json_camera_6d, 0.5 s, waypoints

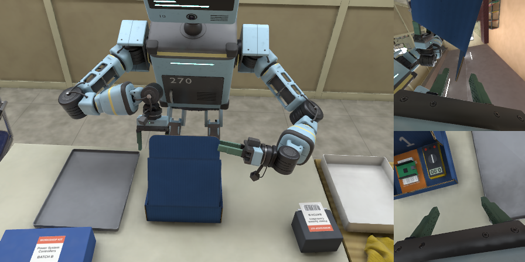R -165 62 1207, -2 94 34, -100 -4 3, 90. L 78 47 1003, -98 -22 -1, -4 23 -97, 44. Base. Camera 934, 1 -79 -62
{"right": {"position": [-0.165, 0.062, 1.207], "rotation": [-0.044, 0.338, -0.940, -0.999, -0.037, 0.033], "gripper": 0.090}, "left": {"position": [0.078, 0.047, 1.003], "rotation": [-0.215, 0.948, 0.236, -0.041, 0.233, -0.972], "gripper": 0.044}, "base": [0.000, 0.000, 0.000]}

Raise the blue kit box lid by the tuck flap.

{"right": {"position": [-0.164, 0.062, 1.207], "rotation": [-0.044, 0.337, -0.940, -0.999, -0.036, 0.034], "gripper": 0.090}, "left": {"position": [0.065, 0.044, 1.002], "rotation": [-0.217, 0.947, 0.238, -0.037, 0.236, -0.971], "gripper": 0.001}, "base": [0.000, 0.000, 0.000]}
